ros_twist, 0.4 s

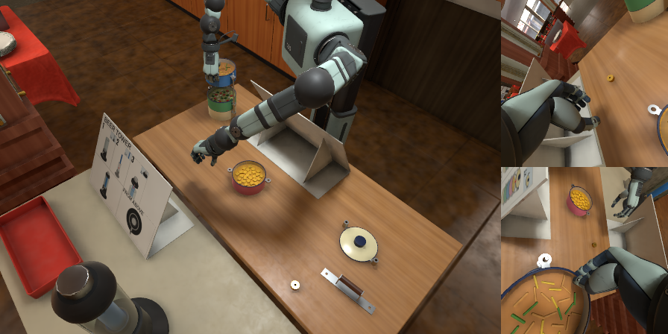R 383 -118 226, -19 -32 -93, 43 83 -37, 0, tips 13 32 104, 17 42 105, 3 41 104, -10 39 103. L 517 197 141, 0 0 -100, -58 82 0, 30, tips 13 -18 104, 18 -61 105, 3 -61 105, -11 -61 102. Base. Camera 651 908 979, -24 -59 -77, -94 35 2

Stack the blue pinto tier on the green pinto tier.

right_twist: {linear: {x: 0.001, y: 0.002, z: -0.139}, angular: {x: -0.01, y: 0.01, z: 0.00}}
right_gripper: {position: 0.000}
right_thumb: {thumb_x: 0.000, thumb_y: 0.000, thumb_z: 0.000}
right_index: {index_x: 0.000, index_y: 0.000, index_z: 0.000}
right_middle: {middle_x: 0.000, middle_y: 0.000, middle_z: 0.000}
right_ring: {ring_x: 0.000, ring_y: 0.000, ring_z: 0.000}
left_twist: {linear: {x: 0.000, y: 0.000, z: 0.000}, angular: {x: 0.00, y: 0.00, z: 0.00}}
left_gripper: {position: 0.030}
left_thumb: {thumb_x: 0.000, thumb_y: 0.000, thumb_z: 0.000}
left_index: {index_x: 0.000, index_y: 0.000, index_z: 0.000}
left_middle: {middle_x: 0.000, middle_y: 0.000, middle_z: 0.000}
left_ring: {ring_x: 0.000, ring_y: 0.000, ring_z: 0.000}
cmd_vel: {linear: {x: 0.000, y: 0.000}, angular: {z: 0.000}}
